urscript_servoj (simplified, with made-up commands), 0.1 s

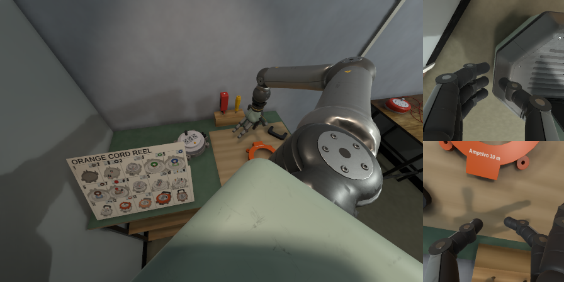R joints 99 88 -125 83 -64 4 14, 363 -642 889, 1 1 -100, 31 95 1, 31, tips 0 -25 145, 23 96 135, 0 24 147, -23 101 131. L joints 19 25 -128 49 -1 -18 -146, 121 283 435, 1 -1 -100, 1 -100 1, 13, tips 0 17 145, 23 -15 147, 0 -15 147, -23 -15 147. Torso joints 818. Base. Head -46 52. Camera 105 -56 1538, 43 -44 -79, -72 -70 0
right: servoj([1.7354, 1.5359, -2.1853, 1.4528, -1.1175, 0.0673, 0.2418])
right: rq_move(192)
right: set_thumb([0.000, -0.025, 0.145])
right: set_index([0.023, 0.096, 0.135])
right: set_middle([0.000, 0.024, 0.147])
right: set_ring([-0.023, 0.101, 0.131])
left: servoj([0.3349, 0.4295, -2.2291, 0.8563, -0.0093, -0.3157, -2.5405])
left: rq_move(228)
left: set_thumb([0.000, 0.017, 0.145])
left: set_index([0.023, -0.015, 0.147])
left: set_middle([0.000, -0.015, 0.147])
left: set_ring([-0.023, -0.015, 0.147])
set_torso([0.818])
set_base([0.000, 0.000, 0.0000])
set_head([-0.7983, 0.9022])

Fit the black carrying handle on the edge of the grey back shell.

right: servoj([1.7014, 1.5782, -2.1862, 1.3523, -1.0960, 0.1245, -0.0013])
right: set_thumb([0.000, -0.026, 0.145])
right: set_index([0.023, 0.101, 0.131])
right: set_middle([0.000, 0.023, 0.147])
right: set_ring([-0.023, 0.104, 0.128])
left: rq_move(227)
set_base([0.000, 0.000, -0.0003])
